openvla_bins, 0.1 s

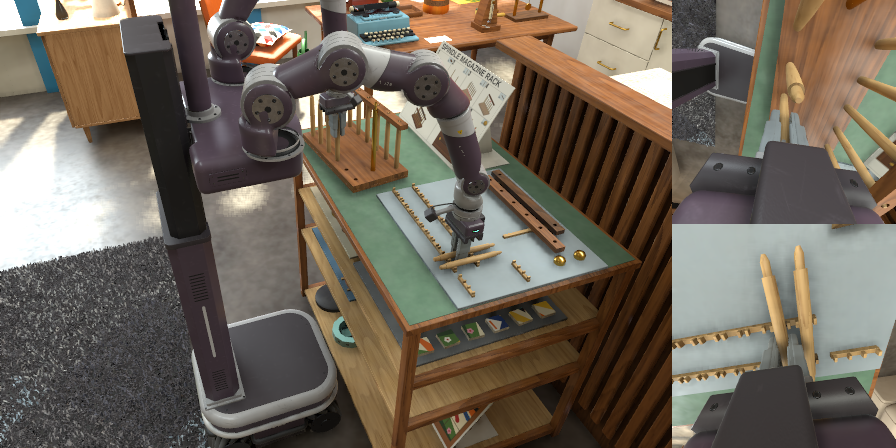R 307 73 1332, 1 79 62, 33 58 -74, 14. L 4 -279 1607, 0 79 61, 89 -28 35, 14. Base. Camera 908, -1 -79 -62

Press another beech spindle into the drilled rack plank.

128 128 128 128 128 128 0 128 130 129 128 128 128 0 128 128 128
